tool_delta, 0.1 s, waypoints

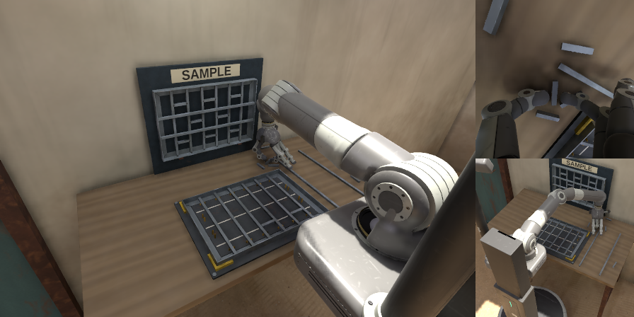R 172 668 1055, 10 99 -7, 84 -12 -54, 18, tips 0 -22 158, 30 118 163, 0 20 160, -30 125 157. Base. Camera 680, 2 53 85, 100 -3 0

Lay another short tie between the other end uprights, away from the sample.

R500500510500500501501t500500500i500507494m500500500r500499501 B500500500
